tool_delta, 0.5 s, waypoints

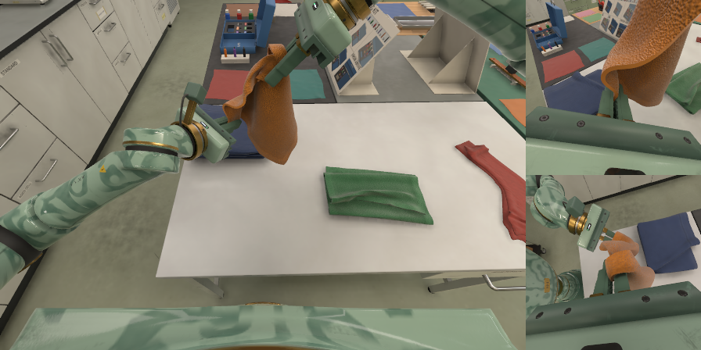R 18 197 345, -66 75 0, -1 0 100, 5. L -66 325 373, 48 40 78, 74 30 -60, 3. Base. Head 0 55. Camera 1414, 0 82 57, 100 0 0

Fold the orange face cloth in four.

R477504498501502500495 L510485482474481514498 B500500500 E500499
